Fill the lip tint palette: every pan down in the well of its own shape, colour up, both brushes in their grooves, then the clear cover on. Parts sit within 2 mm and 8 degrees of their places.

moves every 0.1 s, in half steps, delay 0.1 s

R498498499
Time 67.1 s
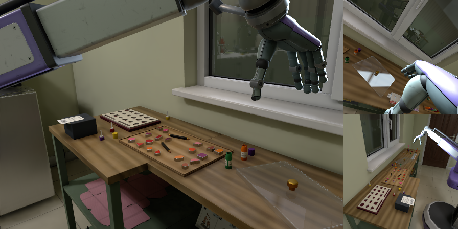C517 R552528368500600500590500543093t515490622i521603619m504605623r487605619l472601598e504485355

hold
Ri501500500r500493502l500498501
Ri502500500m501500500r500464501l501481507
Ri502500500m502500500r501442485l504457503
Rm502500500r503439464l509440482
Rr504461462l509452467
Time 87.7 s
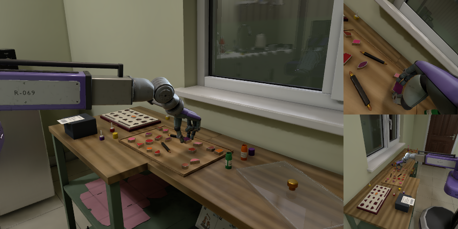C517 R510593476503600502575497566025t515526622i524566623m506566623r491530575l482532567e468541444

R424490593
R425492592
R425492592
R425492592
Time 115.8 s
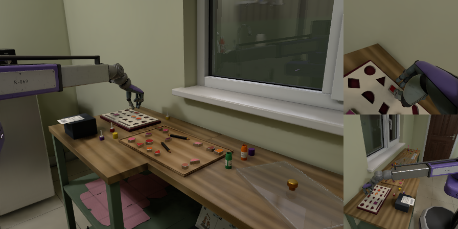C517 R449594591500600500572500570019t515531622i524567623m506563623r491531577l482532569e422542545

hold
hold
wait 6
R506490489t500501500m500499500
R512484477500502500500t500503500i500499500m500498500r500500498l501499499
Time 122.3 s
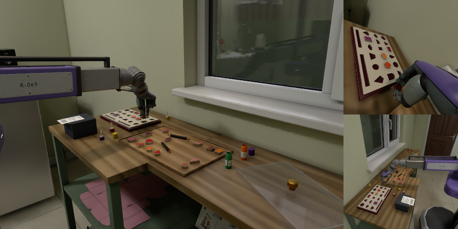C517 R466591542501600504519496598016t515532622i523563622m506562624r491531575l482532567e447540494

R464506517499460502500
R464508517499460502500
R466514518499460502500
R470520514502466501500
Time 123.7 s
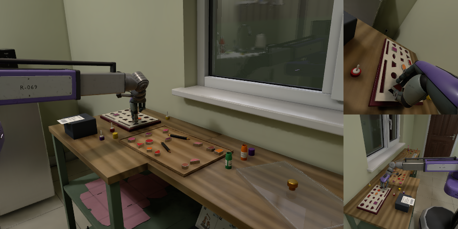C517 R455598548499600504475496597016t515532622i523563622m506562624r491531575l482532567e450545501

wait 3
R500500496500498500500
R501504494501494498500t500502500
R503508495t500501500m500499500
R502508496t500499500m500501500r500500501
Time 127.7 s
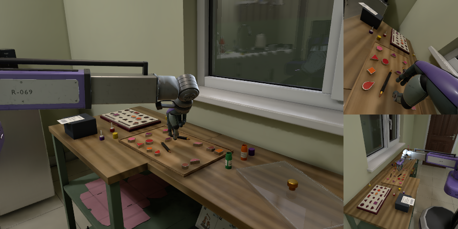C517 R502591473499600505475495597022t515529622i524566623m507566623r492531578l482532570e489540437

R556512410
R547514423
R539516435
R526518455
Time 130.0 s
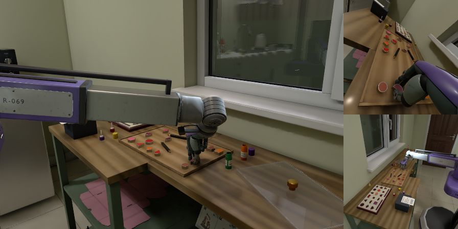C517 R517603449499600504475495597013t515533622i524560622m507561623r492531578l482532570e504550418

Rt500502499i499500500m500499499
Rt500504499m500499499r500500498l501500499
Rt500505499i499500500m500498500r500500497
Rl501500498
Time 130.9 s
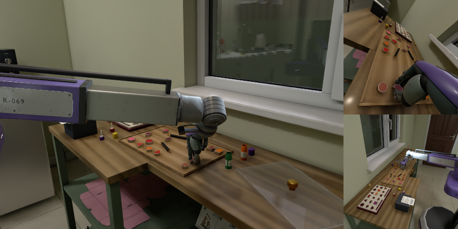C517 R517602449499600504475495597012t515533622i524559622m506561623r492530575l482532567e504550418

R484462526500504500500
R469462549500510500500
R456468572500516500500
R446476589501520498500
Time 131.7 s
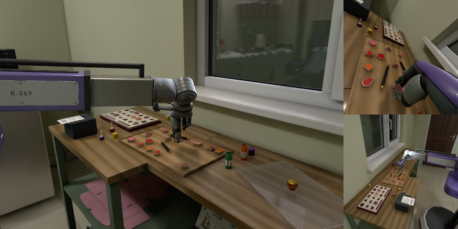C517 R502592475500600504495496600012t515533622i524559622m506561623r492530575l482532567e486541435

R436492604502524501500
R437492603501524498500
R437492603501524498500
R436494604503524499500
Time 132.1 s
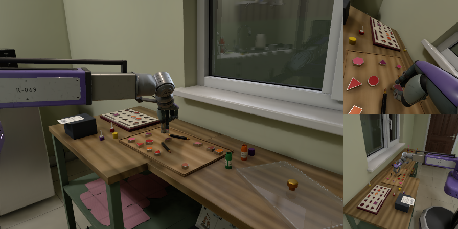C517 R490591495500600504511496599012t515533622i524559622m506561623r492530575l482532567e470539452

R436496604502524501500
R438496605502524501500
R439496603501524498500
R437496603501522498500
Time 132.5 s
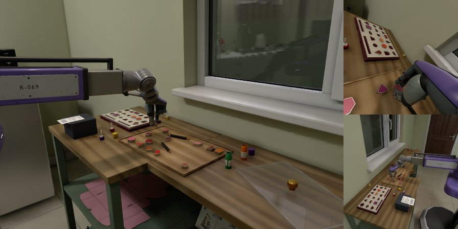C517 R478590516501600504527496596012t515533622i524559622m506561623r492530575l482532567e456539469

R437498603501522498500
R436498604503524499500
R439498603503524499500
R437500603502524501500
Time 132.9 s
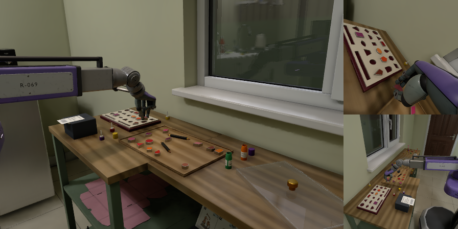C517 R466590536502600503542496591012t515533622i524559622m506561623r492530575l482532567e442539486

R439500603502524501500
R437500603500524500500
R436502604501524498500
R436504604501524498500
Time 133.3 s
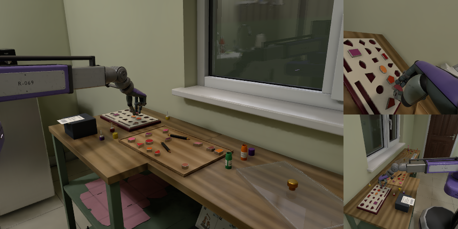C517 R454591557502600503556497583012t515533622i524559622m506561623r492530575l482532567e429539506

R437504603503524499500
R440506602502524501500
R443508596502522501500
R447512588500520500500
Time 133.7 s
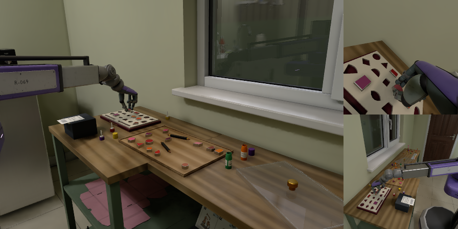C517 R442592577503600503569496573012t515533622i524559622m506561623r492530575l482532567e416540527

R454514575501516498500
R467516555501512498500
R480520530502508501500
R492516511
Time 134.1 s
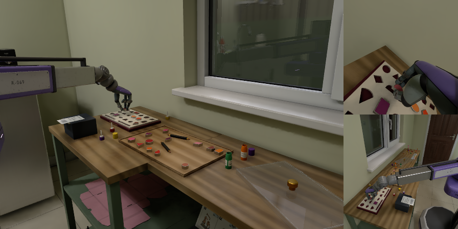C517 R434596591504600502576496565012t515533622i524559622m506561623r492530575l482532567e407543543

R499508502
R500500500
hold
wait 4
R501500498500496500500
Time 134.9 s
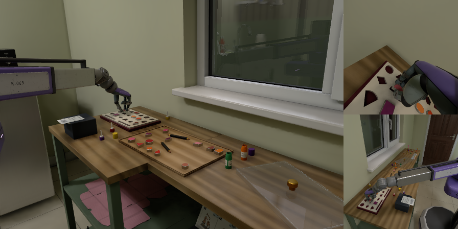C517 R433598592503600503576496565012t515533622i524559622m506561623r492530575l482532567e406546545

R502506501497494501500t500502499i500499500
R502508501t500501500m500499500
R500508500499498502500t500499500i500501500m500501500r500500501
R499506497r500500499
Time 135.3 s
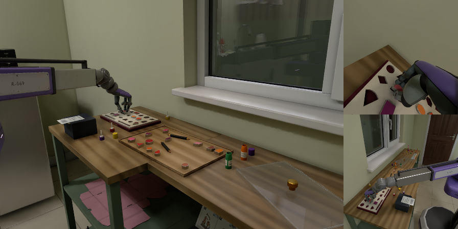C517 R433599592503600502575497567013t515532622i524559622m506561623r492530575l482532567e406546546

R499506497t500499500i500502500m500501500r500500499
Rt500499500m500502500r500500499
Rt500497500i500503501m500503500
Rt500496500m500503500
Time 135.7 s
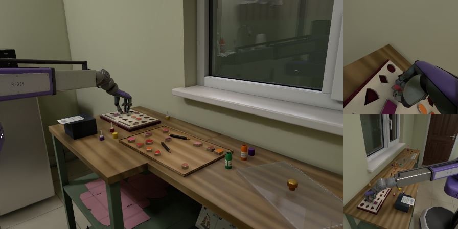C517 R433600592502600502574497567015t515531622i524561623m506563623r492530575l482532567e407547546

Rt500495500
Ri500501500
hold
hold
hold
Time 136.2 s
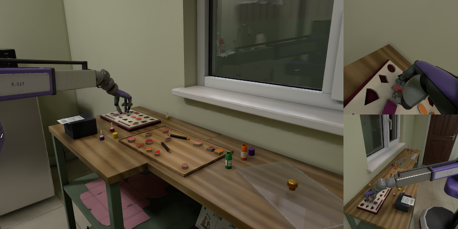C517 R433600592502600502574497567021t515528622i524563623m506565623r492530575l482532567e407547546

R503484495
R507472490t501496501i500503500m500502500r500500501
R521466473500498500500t500499500i500504500m500503500l500500502
R536470453500496500500t500501500r500501502
R554474431500494500500m500501500
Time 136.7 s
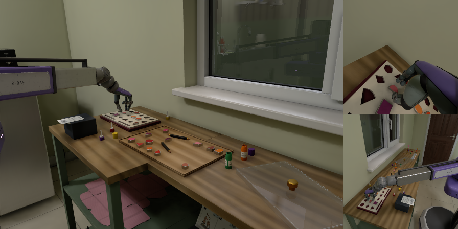C517 R435597590502600502574497567026t515525622i524565623m506567623r492530576l482532568e408544544

R567478420500492500500l500500502
R573484412500492500500t500501500
R574486410500492500500
R575488408501492498500
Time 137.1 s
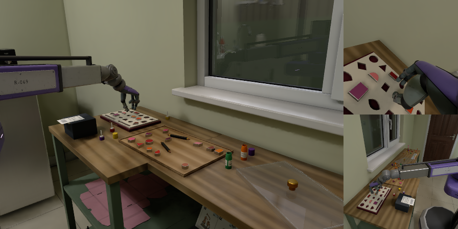C517 R447593576502600502571497571025t515527622i524567623m506568623r492531578l482532570e419541530

R574490410501492498500
R573492408500492500500
R575494408500492500500
R575494408500492500500
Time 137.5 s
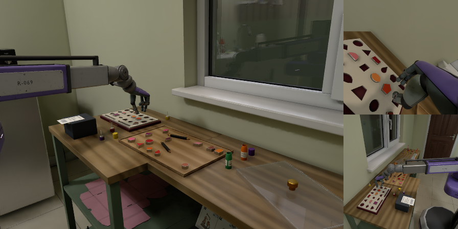C517 R461591559502600503567497574025t515527622i524567623m506568623r492531578l482532570e431540513

R575496408500492500500
R575496408500492500500
R575496408498492499500
R575498408498492499500
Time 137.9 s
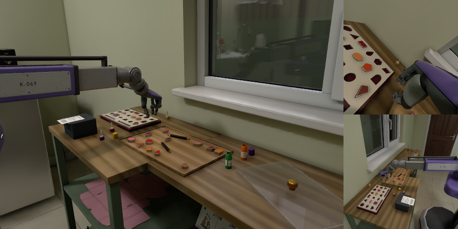C517 R476591541502600503562496578025t515527622i524567623m506568623r492531578l482532570e445539496

R573498408500492500500
R573500408500492500500
R575500408500492500500
R575502408500492500500
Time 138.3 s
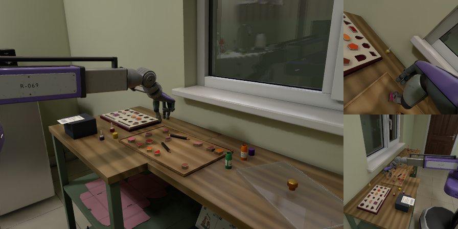C517 R491591524502600503558496582025t515527622i524567623m506568623r492531578l482532570e458539481

R575502408500492500500
R575504408501492498500
R575506408501492498500
R572508409500492500500
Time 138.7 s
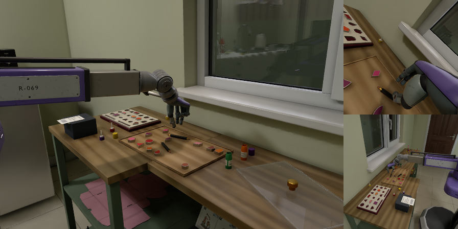C517 R506591507502600504553496585025t515527622i524567623m506568623r492531578l482532570e472540466

R567510415498494499500
R559512427498494499500
R550514440
R534516457500496500500
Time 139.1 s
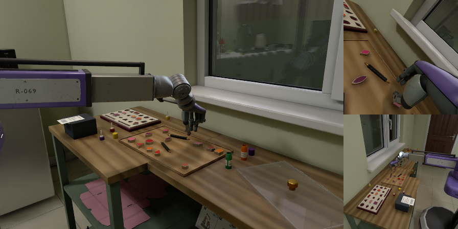C517 R519594491502600504549496587025t515527622i524567623m506568623r492531578l482532570e485542452

R520518474
R507512488
R503504495
hold
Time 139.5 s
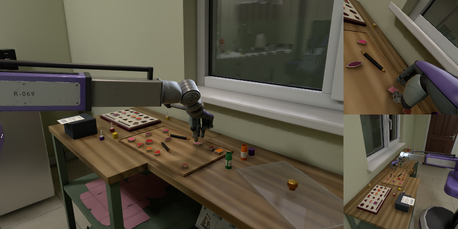C517 R524597485502600504547496588025t515527622i524567623m506568623r492531578l482532570e490545447

hold
R498498499
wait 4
R497508496
R497516496
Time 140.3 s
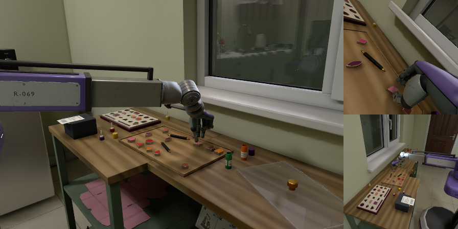C517 R524597485502600503547496588025t515527622i524567623m506568623r492531578l482532570e490545447

R497522496
R498522499t500503500i500498500m500497500
R500516500t500506500i500495500m500494500
R500510500m500494500
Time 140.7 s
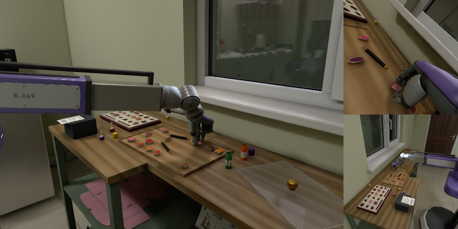C517 R524602484502600503547496588022t515529622i524566623m506566623r492531578l482532570e490549447

Rt500505499i500495499m500494499
Rt500500499i500495499m500498499
Rt500503499i500499500m500498499l501500500
Rr500499498l501500499
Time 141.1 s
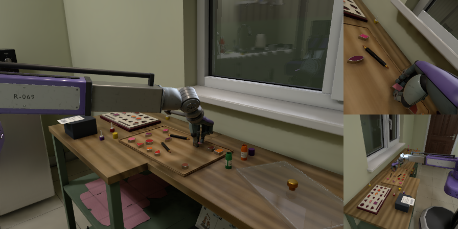C517 R524603484502600504547496588016t515531622i524561623m507562623r492531578l482532570e490550447

Rr500499497l501500498
hold
hold
R499486497
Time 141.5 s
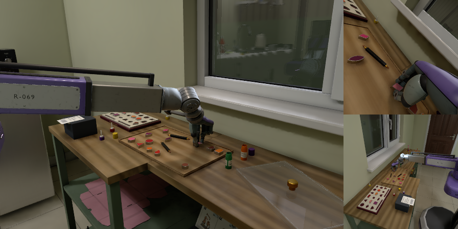C517 R524603484502600503547496588016t515532622i524563623m507562623r492531576l482532568e490550447

R497474501
R489460512
R480456530500504500500
R464458556500508500500
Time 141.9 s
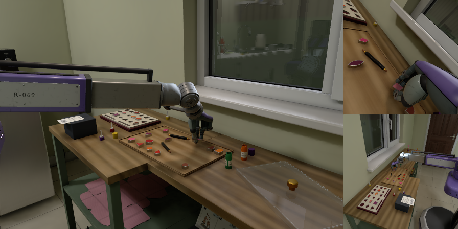C517 R523598486502600504547496588016t515532622i524563623m507562623r492531576l482532568e489547448

R449466575500510500500
R438474592500512500500
R435480599500514500500
R434486601501514498500
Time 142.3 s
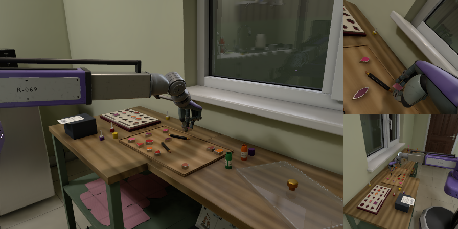C517 R513592501502600503554497584016t515532622i524563623m507562623r492531576l482532568e480541460

R434488601503514499500
R434492601503514499500
R434494601502514501500
R433496602500514500500
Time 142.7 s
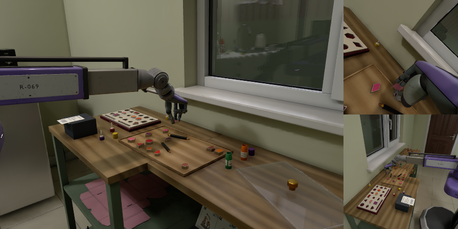C517 R500590521503600503562496579016t515532622i524563623m507562623r492531576l482532568e467539477

R434498601500514500500
R434500601500514500500
R435504599502514501500
R436508595503514499500
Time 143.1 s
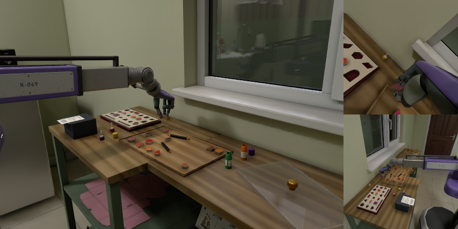C517 R488591541503600502569496572016t515532622i524563623m507562623r492531576l482532568e454539496

R439512590503512499500
R447514579500510500500
R459518562500508500500
R473522538500506500500
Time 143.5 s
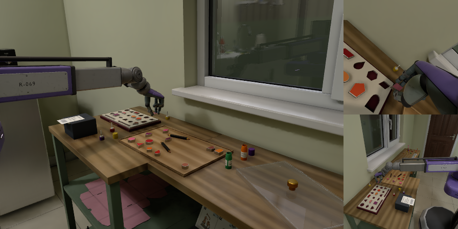C517 R477593558503600502575496566016t515532622i524563623m507562623r492531576l482532568e443541513

R486524518
R495514506
R497504501
R499498497
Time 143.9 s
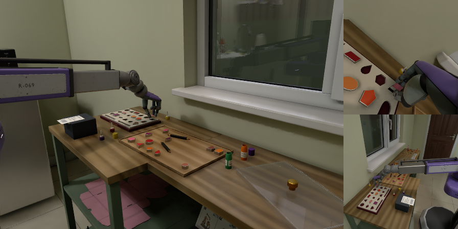C517 R474598562503600502576496565016t515532622i524563623m507562623r492531576l482532568e440545519

hold
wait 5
R499502497499498502500
R501506498498498504500t501502499m500499500r500500499l500500499
R501508498498498504500t500501500l500500499
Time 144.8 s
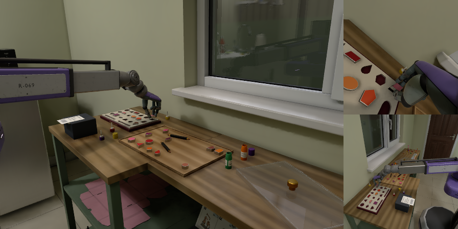C517 R474598562503600502576496565016t515532622i524563623m507562623r492531576l482532568e440545519

R501508498t500499500i500501500m500501500r500500501l500500501
R499506497r500500501l500500501
R499504497t500499500i500502500m500501500
R499502497t500499500m500501500
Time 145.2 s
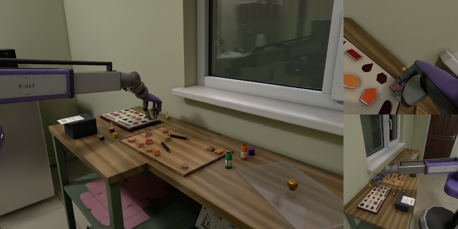C517 R474600562501600501575498566017t515531622i524563623m507563623r492531576l482531568e441547519

Rt500497500i500504500m500504500
Ri500503500
Rt500497500
Rt500497500
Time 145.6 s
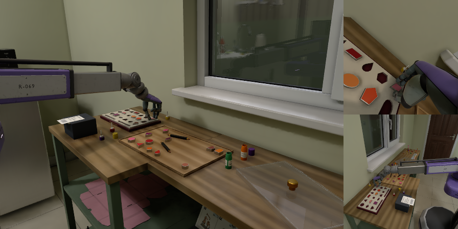C517 R474600562501600501575498566022t515530622i524567623m507566623r492531576l482531568e441547519

hold
hold
hold
R500484496t500498501
R506470489t500496501i500502500m500502500l500500501
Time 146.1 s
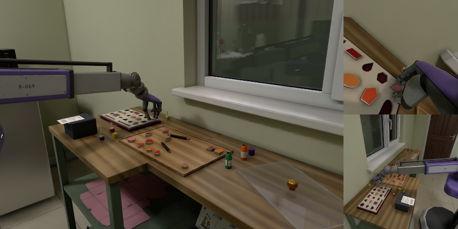C517 R474600562501600501575498566024t515528622i524567623m507567623r492531576l482531568e441547519

R518462471500498500500t500496500i500504500m500504500r500500501l500501502
R533466450t500498500
R547472428500496500500r499501501
R556478414500496500500
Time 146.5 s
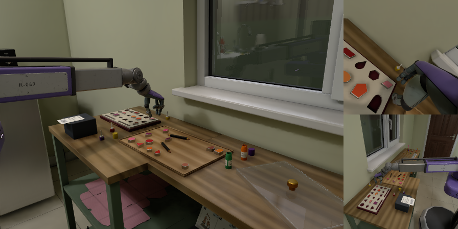C517 R478594556501600501575498567032t515524622i524571623m507571623r492531577l481532570e444542515

R563482406501496498500l501500501
R565486401501496498500
R566488399500494500500
R566490399
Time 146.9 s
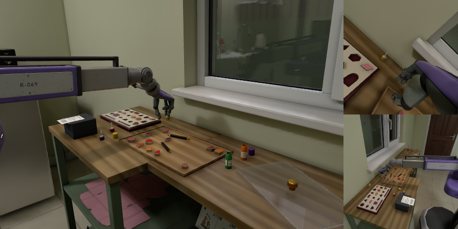C517 R490591538502600502572497569032t515524622i524571623m507571623r491532578l482532570e453540499

R567492402500496500500
R565496401501496498500
R565496401501496498500
R566498399500496500500
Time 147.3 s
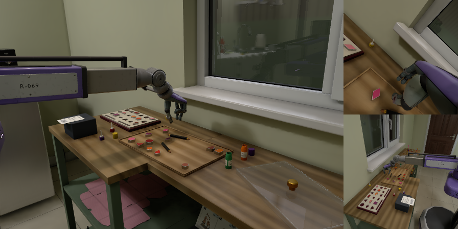C517 R503591519502600502570497571032t515524622i524571623m507571623r491532578l482532570e465539482

R566500399500496500500
R566502399498496499500
R565502401498496499500
R565504401500496500500
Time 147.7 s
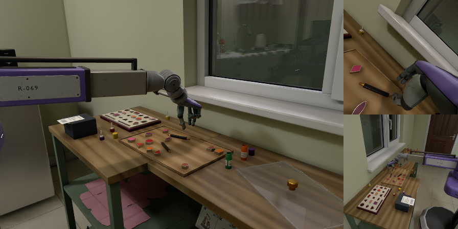C517 R517591500502600502568497573032t515524622i524571623m507571623r491532578l482532570e476539465

R564508405501496498500
R560512407501496498500
R553514420500496500500
R543516435500496500500
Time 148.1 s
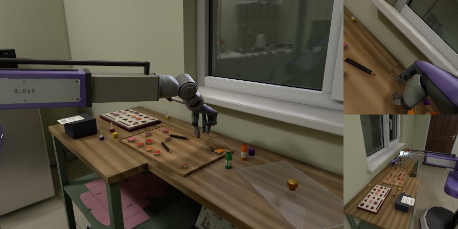C517 R529593482502600503566496575032t515524622i524571623m507571623r491532578l482532570e488541450

R529520454
R515520472
R507514488498500499500
hold
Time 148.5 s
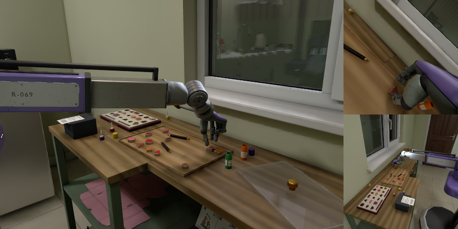C517 R534597474502600503564496576032t515524622i524571623m507571623r491532578l482532570e494544441

hold
hold
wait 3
R498506499
R498516499
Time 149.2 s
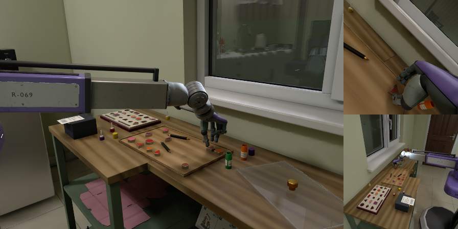C517 R535597474502600502564497576032t515524622i524571623m507571623r491532578l482532570e495545441

R498522499
R499522497t500503500i500497500m500497500
R499516497t500506500i500494500m500494500
R499508497t500506500i500494500m500494500
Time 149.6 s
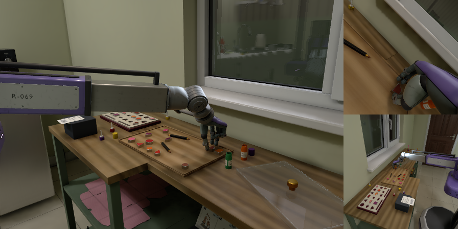C517 R534601474502600502565497576031t515524622i524571623m507570623r491532578l482532570e495548441

R498502499t500506500i500493500m500494500
Rt500501499i500493499m500498499
hold
Rt500500499i499494499
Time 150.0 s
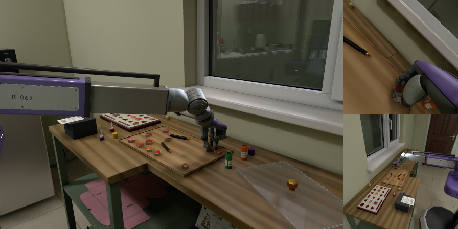C517 R535603474502600502565497576020t515529623i524563623m507565624r491532578l482532570e495550441

hold
Ri499495499
Ri500495499
Ri500495499
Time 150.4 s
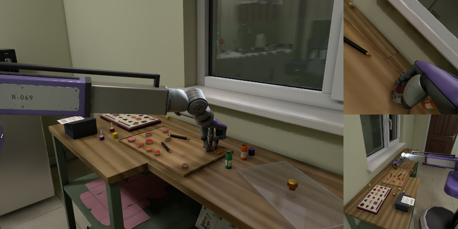C517 R534603474502600502564497576020t515527622i524558622m507565623r491532578l482532570e495550441

Ri500495499
Rt501504499i499499500r500499499l501500500
Ri499501500r500499498l501500499
Rr500499497l501500498
